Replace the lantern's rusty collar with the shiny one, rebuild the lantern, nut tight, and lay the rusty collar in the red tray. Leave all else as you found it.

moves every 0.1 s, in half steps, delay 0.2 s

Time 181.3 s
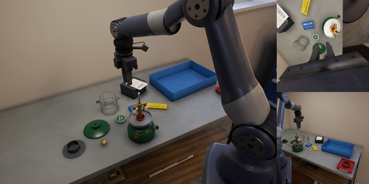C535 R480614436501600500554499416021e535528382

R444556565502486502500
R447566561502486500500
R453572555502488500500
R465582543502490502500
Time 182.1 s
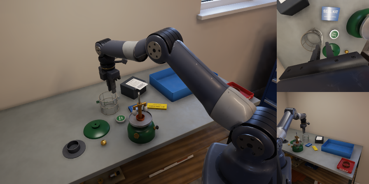C535 R459645459501600500568499427021e517563402

R502506498
hold
hold
hold
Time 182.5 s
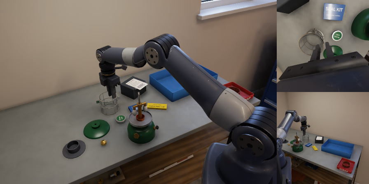C535 R459649459500600500569499427021e516564402

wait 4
R502496500
hold
hold
hold
R502514498
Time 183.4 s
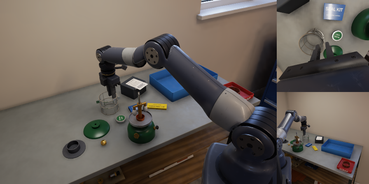C535 R459649460500600500569499427021e516564402

R502530498
R500542498
R500544500
R502534500
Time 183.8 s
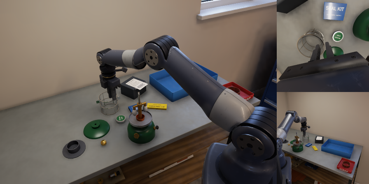C535 R459655459500600499569499427021e515566403

R502518500502500500480
R502506498
R502502498500500500500
hold
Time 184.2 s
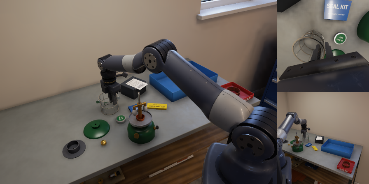C535 R459660459501600500569500427009e515569404

hold
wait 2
R500486498
R502470498
R502442498
